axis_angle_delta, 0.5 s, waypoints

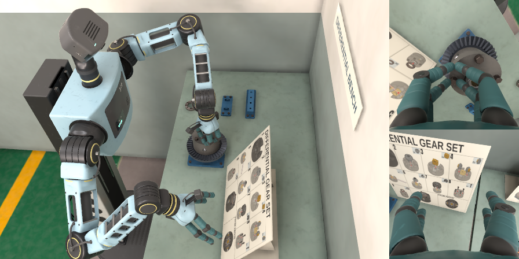R 469 -340 260, 69 19 -70, 27 -96 0, 112, tips 18 -66 131, 19 65 131, -19 65 132, -19 -66 131. L 412 48 138, 1 0 -100, -69 72 -1, 0, tips 19 8 129, 19 -6 128, -19 -13 131, -19 11 131. Base. Camera 576 -836 1223, -16 64 -75, 99 14 -8

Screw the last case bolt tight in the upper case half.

right position: 0.0 0.0 0.0; rotation: -0.30 -0.92 -0.24 0.1; gripper: 11.1; thumb: 0.0 0.0 0.0; index: 0.0 0.0 0.0; middle: 0.0 0.0 0.0; ring: 0.0 0.0 0.0
left position: -0.4 0.6 0.2; rotation: 0.00 0.03 -1.00 20.9; gripper: 1.8; thumb: 0.0 0.9 0.2; index: 0.0 -1.1 0.3; middle: 0.0 -0.4 0.0; ring: 0.0 0.7 0.1
base: 0.0 0.0 0.0
